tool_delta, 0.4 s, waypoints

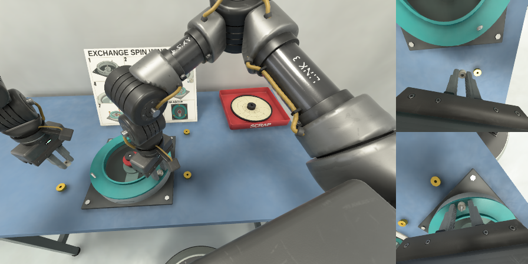R -117 459 251, 0 100 0, -49 0 -87, 28. L -407 443 275, 0 100 1, -26 1 -97, 17. Base. Camera 527, 0 74 67, 100 0 0

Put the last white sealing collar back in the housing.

R499493466500500500508 L574509470499500445483 B500500500
